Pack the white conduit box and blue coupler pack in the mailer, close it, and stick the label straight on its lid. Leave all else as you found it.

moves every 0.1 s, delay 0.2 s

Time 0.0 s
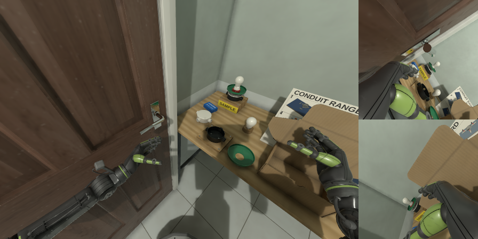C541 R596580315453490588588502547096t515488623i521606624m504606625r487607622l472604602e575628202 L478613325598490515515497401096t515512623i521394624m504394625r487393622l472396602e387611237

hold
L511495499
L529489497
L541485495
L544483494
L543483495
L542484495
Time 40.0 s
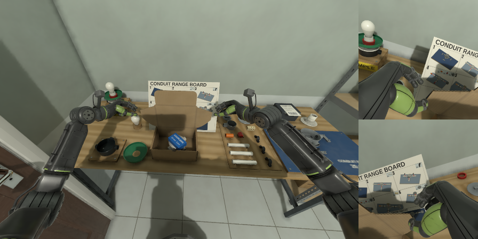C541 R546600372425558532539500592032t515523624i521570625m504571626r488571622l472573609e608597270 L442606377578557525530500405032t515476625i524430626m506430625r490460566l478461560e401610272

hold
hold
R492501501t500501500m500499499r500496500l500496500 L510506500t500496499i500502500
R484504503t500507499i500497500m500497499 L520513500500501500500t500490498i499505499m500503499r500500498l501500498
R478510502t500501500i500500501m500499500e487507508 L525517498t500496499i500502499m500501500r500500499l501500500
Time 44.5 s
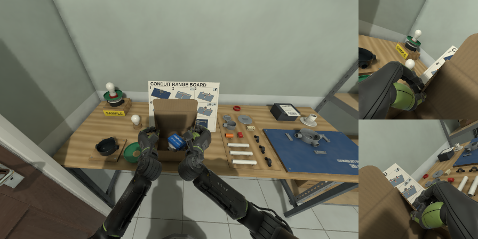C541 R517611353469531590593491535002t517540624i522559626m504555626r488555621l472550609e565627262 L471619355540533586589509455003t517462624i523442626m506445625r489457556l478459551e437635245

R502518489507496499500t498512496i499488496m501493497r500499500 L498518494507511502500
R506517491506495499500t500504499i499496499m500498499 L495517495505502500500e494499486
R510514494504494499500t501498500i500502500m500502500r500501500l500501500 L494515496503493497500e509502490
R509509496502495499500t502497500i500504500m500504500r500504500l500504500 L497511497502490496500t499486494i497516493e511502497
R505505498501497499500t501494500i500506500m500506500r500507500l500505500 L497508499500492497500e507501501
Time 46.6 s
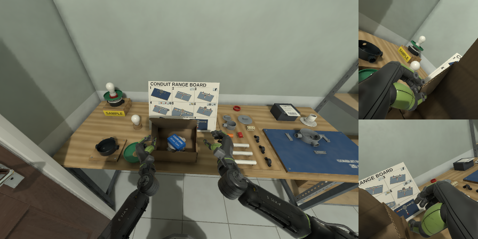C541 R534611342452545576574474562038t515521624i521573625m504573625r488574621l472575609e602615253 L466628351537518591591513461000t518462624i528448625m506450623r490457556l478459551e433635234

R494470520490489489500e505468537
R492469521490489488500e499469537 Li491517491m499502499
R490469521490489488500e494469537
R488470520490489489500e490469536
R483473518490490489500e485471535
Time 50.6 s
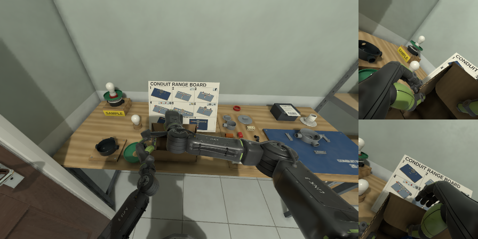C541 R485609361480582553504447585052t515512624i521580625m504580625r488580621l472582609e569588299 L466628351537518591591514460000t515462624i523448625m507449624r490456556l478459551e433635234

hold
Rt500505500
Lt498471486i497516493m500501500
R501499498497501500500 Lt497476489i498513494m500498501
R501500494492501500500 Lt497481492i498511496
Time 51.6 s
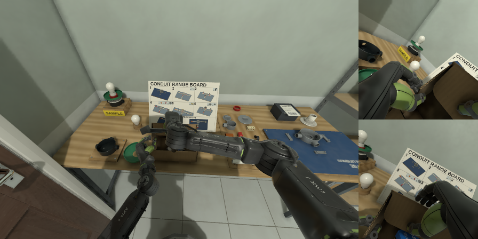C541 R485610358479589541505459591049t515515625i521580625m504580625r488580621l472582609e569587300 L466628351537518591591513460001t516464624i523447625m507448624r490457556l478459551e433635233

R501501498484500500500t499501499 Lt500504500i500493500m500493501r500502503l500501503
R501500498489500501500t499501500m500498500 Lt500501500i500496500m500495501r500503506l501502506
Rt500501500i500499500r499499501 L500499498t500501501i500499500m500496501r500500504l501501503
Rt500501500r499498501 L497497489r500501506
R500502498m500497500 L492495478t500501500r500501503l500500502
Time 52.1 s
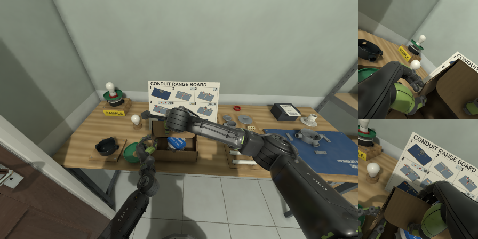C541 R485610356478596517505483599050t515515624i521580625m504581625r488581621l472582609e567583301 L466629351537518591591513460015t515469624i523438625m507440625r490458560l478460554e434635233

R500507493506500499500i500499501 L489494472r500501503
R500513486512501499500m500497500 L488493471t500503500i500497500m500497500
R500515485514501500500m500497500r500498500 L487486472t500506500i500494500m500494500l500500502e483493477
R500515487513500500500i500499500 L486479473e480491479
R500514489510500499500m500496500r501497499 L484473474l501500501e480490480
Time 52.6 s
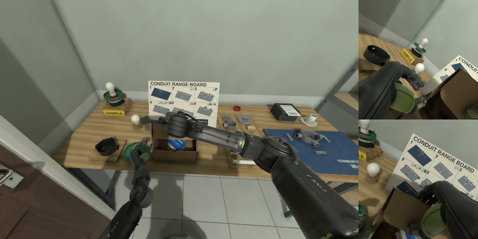C541 R485612354479595525505475597051t515514624i521580626m504581625r487581622l472582609e568586300 L462627340537518591591513460019t515470624i523437625m507436625r490460566l478460558e429634223

R500514489507500500500t501502500 L483471475l501500501e481490481
R500512490i500499499 L489479483e487493488
R500511491500500500500 L496491493
R500508493495500500500i500500499m500496499
R500508494490500501500t500499500i500504500m500499499r500502500l500504500
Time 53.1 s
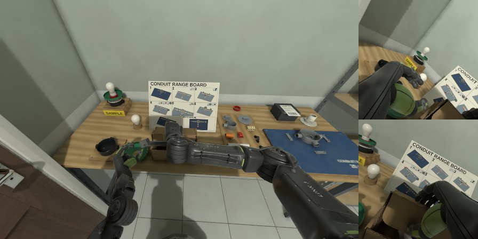C541 R485619349480589540505460591051t515514624i521579626m504580626r488580621l472582609e570593297 L454615328537519591591513460029t515475624i523431625m507431625r490460566l479461559e419629213

R500507494488500501500t500492500i500510500m500506499r500508500l501506500e499497502 L501499499
R500507493486500501500t500491500m500507499r500509500
R500507494486500501500t500492500m500506500r500508500
R500507494488500501500t500497500r500503500l500501500
R500508494490500501500m500502501l500502500
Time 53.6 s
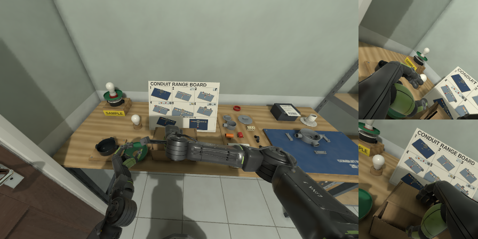C541 R485623346479595525505476597064t515508624i521587625m504586624r488586621l473587609e570592297 L453615327537518591591514460029t515475624i523431625m507431625r490460566l479461560e419629213

R500508493491500501500t500501500
R500509493494500500500l500502499
R500508494496500500500m500497500
R500506496m500496500r499499500
Rm500495500r500499500l499503499
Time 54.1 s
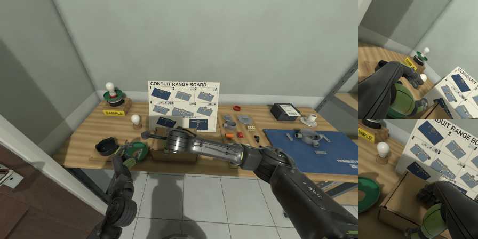C541 R485627342478597509505492600070t515505624i521588625m504593625r488590621l473589609e569593297 L453615327537518591591514460029t515475624i523431625m507431625r490460566l479461560e419629212

Rm500495500
Rm500495501
R501500498
R501503498m499496501
R501505499
R501505499
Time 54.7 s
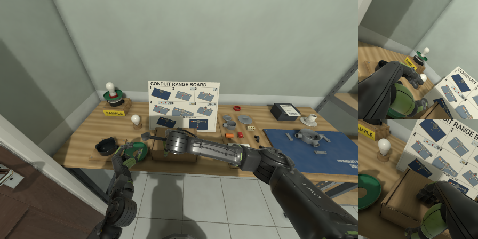C541 R485628342478597507505494600068t515505624i521588625m504589626r488589621l473588609e569594296 L453615327537518591591514460029t515475624i523431625m507431625r490460566l479461560e419629213

hold
hold
Rm499498500
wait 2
R501496498t500498500i500502500m499501501r500502500l500504499
R501486498t500496500i500504500m499504501r500505500l499506498
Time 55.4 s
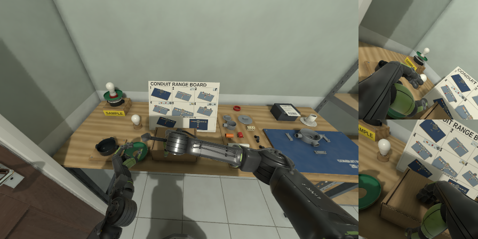C541 R485629342478597508505493600068t515505624i521588625m504588625r488589621l473588609e569594296 L453615328537518591591514460029t515475624i523431625m507431625r490460566l479461560e419629213

R501474500
R501470500t500498500m500503500r500502500
R501479499
hold
hold
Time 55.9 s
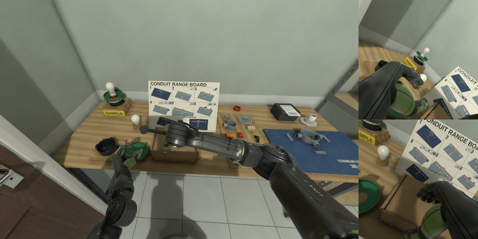C541 R485620342478597507505494600075t515501624i521592625m503591626r488593621l472594607e568591298 L453615327537518591591514460029t515475624i523431625m507431625r490460566l479461560e419629213

hold
Ri500501501m501501500
Rt500497500i501505501m501503500r500493500l501498501
Rt500492500i502509500m501507500r500468491l503480503
Rt500489499i502508500m502511500r501450467l506453491
Rt500490499i502508499m502511500r502459450l506448465
Ri501505499l503470453
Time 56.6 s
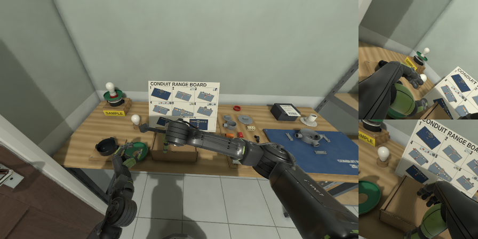C541 R485619341478597507505495600087t515496624i522599626m504597626r488570617l474581610e568590298 L453615327537518591591514460029t515475624i523431625m507431625r490460566l479461560e419629213

Rl500492465
Rl499501484
Rr501500498l501500498
Rr500501496l501500498 B500497500
B502490500
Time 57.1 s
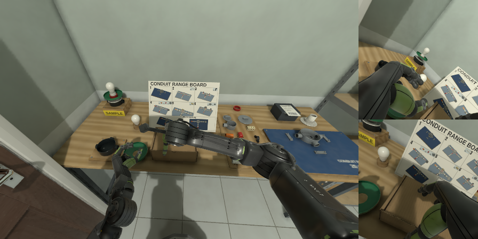C541 R485619341478597507505495600096t515488623i524606624m506606626r490540570l478538562e568590298 L453615327537518591591514460029t515475624i523431625m507431625r490460566l479461560e419629213

Rr500500498 B505478500
Rl500501499 B507466499
B509457499
B511449499
B512442499
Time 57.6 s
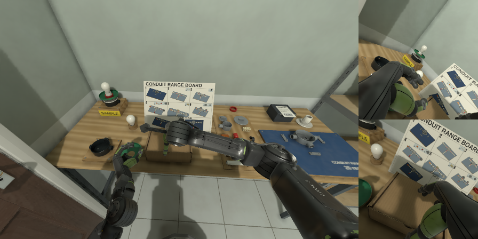C541 R486619342478597507505494600096t515488623i524606624m506606626r490540567l479539560e568590298 L455615327537518591591513460029t515475624i523431625m507431625r490460566l479461560e419629213

B512438499
B513437500
B513438500
B513440499
B512444499
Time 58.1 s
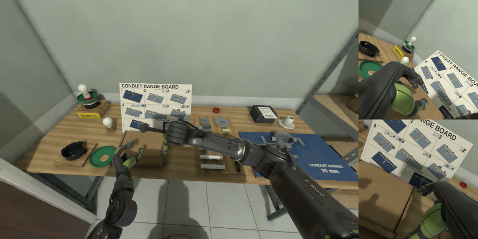C541 R485619342478597507505494600096t515488623i524606624m506606626r490540567l478539560e565590298 L453615327537518591591514460029t515475624i523431625m507431625r490460566l479461560e415629212

B510450499
B508459499
B506469499
B504480500
hold
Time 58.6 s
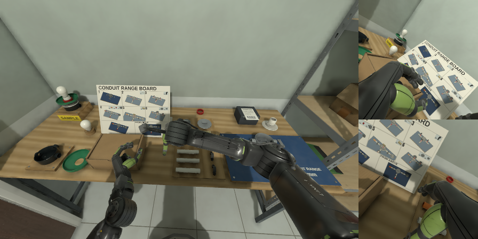C541 R484619341478597507505495600096t515488623i524606624m506606626r490540567l478539560e565590298 L453615327537518591591514461029t515475624i523431625m507431625r490460566l479461560e415629212

hold
hold
hold
hold
hold
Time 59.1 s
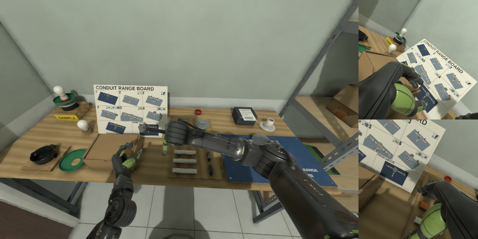C541 R484619341478597507505494600096t515488623i524606624m506606626r490540567l478539560e568590298 L453615327537518591591513460029t515475624i523431625m507431625r490460566l479461560e419629212

R523500506504500499500t500516501i500490501m500490499
R542502513508501498500t500517501i500488501m500489499
R552503516509501497500t500515501i500487501m500489500
R552503516509501497500t500513500i500489500m500487500e543497484
R552503516510501497500t500515500i500489500m500488500e542495482
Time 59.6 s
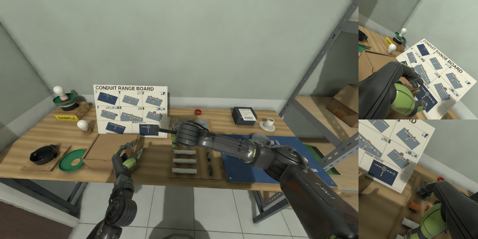C541 R496619346480597514506487599078t515503624i524595625m506596625r490540567l478539560e576590296 L453615327537518591591513460029t515475624i523431625m507431625r490460566l479461560e419629212

R551503516510501497500t500513500i500490500m500488500e539496480
R550504516509501497500t500511500i500489500m500488500e536496478
R550504516509502497500t500508500i500488500m500488500e533496477
R550503516509502497500t500502500i500489500m500490500e531496476
R550503516509501497500t500502500i500494500m500495500e528496476
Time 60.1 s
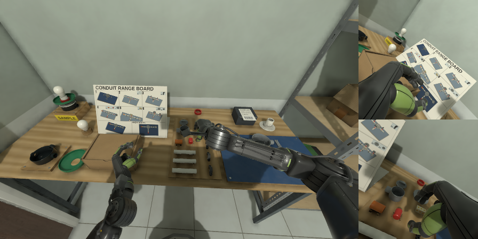C541 R524621356486594531507470595042t515521624i524578626m506577625r490540567l478539560e598589286 L453615327537518591591514460029t515475624i523431625m507431625r490460566l479461560e418629213

R550503516510501497500m500499500r500500499e525495476
R550503516510501497500t501508499i500497499m500497499r500500498l501500498
R550503516509501497500t500502500i500498500m500498500r500500499l501500500
R550504517509502497500t500499500i500500499m500499500
R549503517510502497500i500501500r500500501l500500501
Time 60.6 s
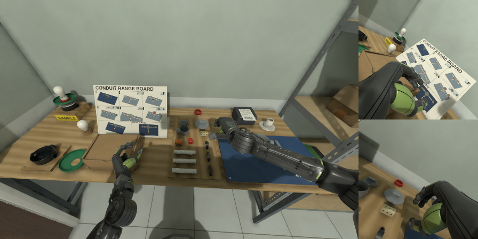C541 R549623365491589546506455589029t515525624i524569626m506570625r490540566l479539559e612586273 L453615327537518591591514460029t515475624i523431625m507431625r490460566l479461560e418629213

R549503516510501497500e510499484
R550503516510501497500e508500486
R550503517510501498500
R550503517510501498500
R549503517509502497500
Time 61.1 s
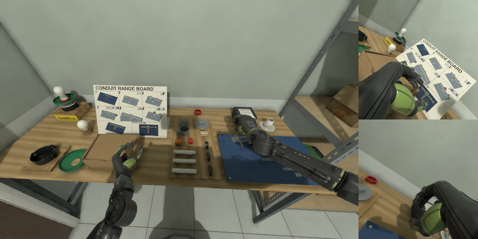C541 R580625376498578562505438578030t515524624i524569625m506569625r490540566l479539560e618586264 L453615327537518591591514460029t515475624i523431625m507431625r490460566l479461560e418629213

R545503516509502497500
R541501514509501497500e486527497
R530503508506501498500
R514501503
hold
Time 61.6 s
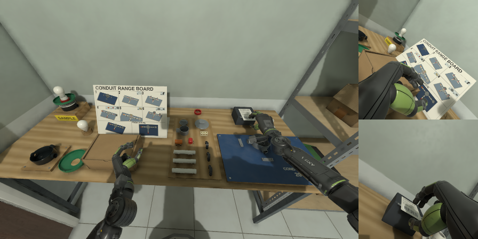C541 R605627385502568573504427568030t515524624i524569625m506569625r490540566l479539560e615596260 L453615327537518591591514460029t515475624i523431625m507431625r490460566l479461560e418629213

hold
hold
R498498499500500499500
R499500501
R501505506
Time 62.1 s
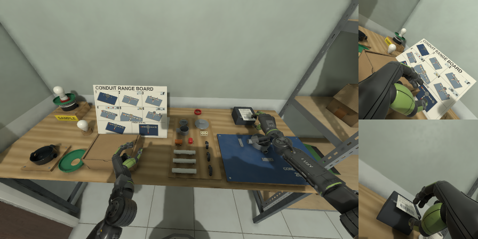C541 R607627386503567574504426567030t515524624i524569625m506569625r490540566l479539560e613599260 L453615327537518591591514460029t515475624i523431625m507431625r490460566l479461560e418629213

R503511511501501500500t500502500
R504511514t501506499i500498500m500498500r500500499l500500499
R504508515t500501500i499500500m501500500r499500500l500499500
R503504515t500505499i500497499m500497499r500500499l500500499
R501500514t500499500i500499500m500499500r500500501l501500500
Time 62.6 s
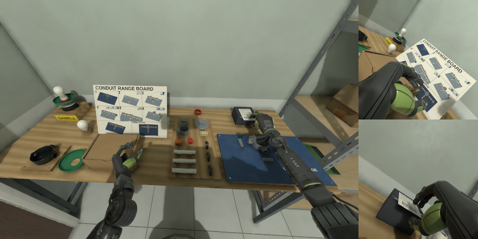C541 R608632391503567574504426567026t515528624i524568625m506568625r490540566l479539559e602608263 L453615327537518591591514460029t515475624i523431625m507431625r490460566l479461560e418629213

R500497508
Rl500500501
R500498499
Rt500503500i500496500m500496500
hold
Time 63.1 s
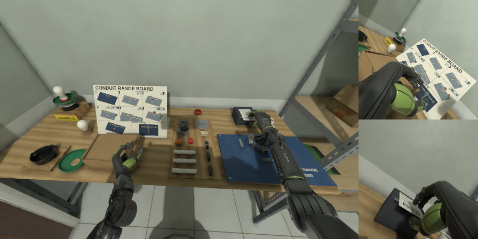C541 R608633396503567575504425567025t515527624i524567625m506567625r490540567l479539560e590612271 L453615327537518591591514460029t515475624i523431625m507431625r490460566l479461560e418629212

Ri500496500m500495500
Rt500503500i500495500m500495500r500500499
Rm500495500
Rt500503500i500495500m500495500
Rt500503500i500495500m500495500
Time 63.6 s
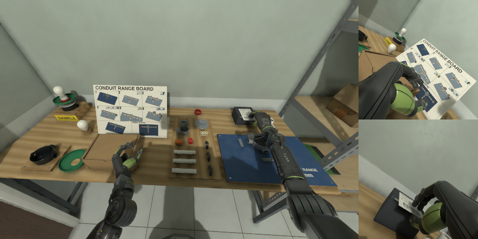C541 R608633396504567575504425566015t515531624i524561625m506560625r490540566l478539560e590612271 L453615327537518591591514460029t515475624i523431625m507431625r490460566l479461560e418629212

Ri500495500m500495500
Rt499503501i500495500m500495500
Rt499503501i500495500m500495500
Rt500504500i500496500
Rt501507498i499497499m499497498l500500499
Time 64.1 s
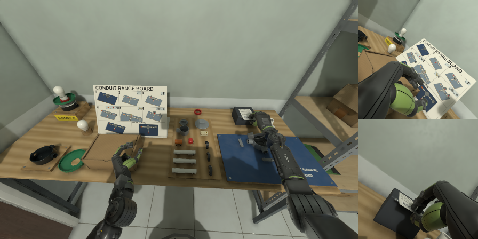C541 R608633396504567575504425566004t515534625i524554626m506553626r490540566l478539560e590612271 L453615327537518591591514460029t515475624i523431625m507431625r490460566l479461560e418629213

Rt502519492i498493496m499492494r500500498l501500497
Rt503529486i497488493m499486491r500500497
R500500499499500500500t503528487i497487494m499484491r500500497l501500497
Rt504525488i496486494r500500497l501500497
Rm503484491r500500497
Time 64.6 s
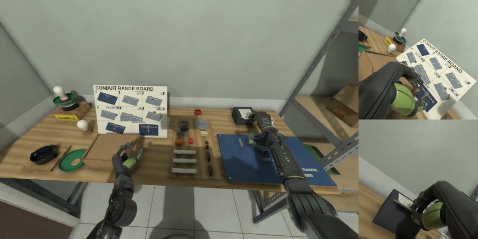C541 R608631396504566575504425566000t515539623i524551625m502553625r490540564l479539557e591612271 L453615327537518591591514460029t515475624i523431625m507431625r490460566l479461560e418629213

Rt502524488r500500497l500500498
R499503499i496486493r500500497l500500498
hold
Rt502524489r500501498l500501498
hold
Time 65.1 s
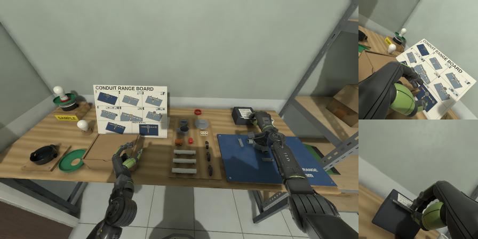C541 R609631396504566575504425566000t516540623i525551625m506552625r490540559l479539554e591612271 L453615327537518591591514460029t515475624i523431625m507431625r490460566l479461560e418629213

Re505497499
Rr500501499l500501499e508495498
Re509495498 Lt500499500i500501500m500502500
R498496498 L498499504501504503500t500495500i500505500m500505500
R498484496r499501499l500501499 L497498511502509508500m500505500
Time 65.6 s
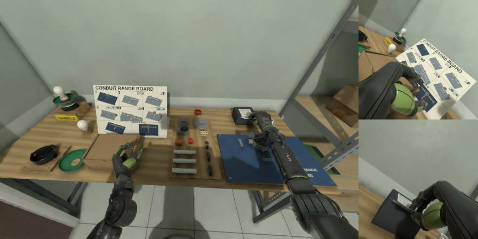C541 R609631396504566575504425566000t516539623i526550625m506552625r490541557l478541552e593611271 L453615327537518591591514460029t515475624i523431625m507431625r490460566l479461560e418629213

R497472493500499500500e543467490 L496498515502513511500t500495500i500505500m500506500
R497466487e543460489 L495498515502514511500t500496500i500505500m500506500
R497462485e539456489 L495498515502513511500t500496500i500505500m500506500
R497459484499500500500e534455488 L495498516502513511500t500496500i500505500m500506500
R491464482i494488494m499488493r500501499 L495499516502514511500t500496500i500506500m500506500
